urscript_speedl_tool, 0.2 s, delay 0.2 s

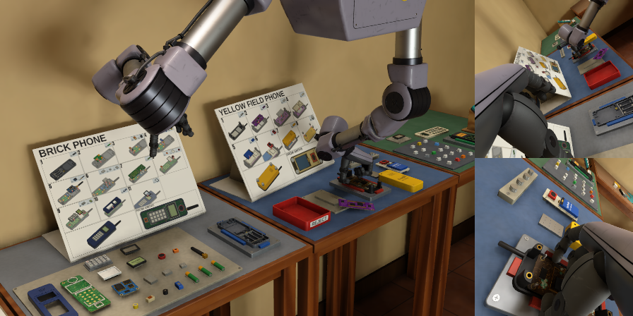R 348 750 1695, 1 100 0, 85 0 53, 27, tips 15 18 109, 23 75 110, 5 44 74, -11 40 66, -27 38 60. L -176 474 1341, 14 98 11, -64 17 -75, 96, tips 15 12 123, 26 -105 124, 5 -106 125, -16 -106 122, -40 -102 103. Base. Camera 767, -1 36 93, 100 3 0

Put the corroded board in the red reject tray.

speedl(in_tool([0.000, -0.004, 0.000, 0.00, 0.00, 0.00]), a=5) # right
rq_move(225) # right
set_thumb([0.003, 0.012, -0.004]) # right
set_index([0.002, -0.014, -0.004]) # right
set_middle([0.000, 0.000, -0.016]) # right
set_ring([0.001, 0.002, -0.011]) # right
set_little([0.000, 0.000, -0.010]) # right
speedl(in_tool([0.000, 0.000, 0.000, 0.00, 0.00, 0.00]), a=5) # left
rq_move(0) # left
set_thumb([0.000, 0.000, 0.000]) # left
set_index([0.000, 0.000, 0.000]) # left
set_middle([0.000, 0.000, 0.000]) # left
set_ring([0.000, 0.000, 0.000]) # left
set_little([0.000, 0.000, 0.000]) # left
set_base([0.000, 0.000, 0.00])
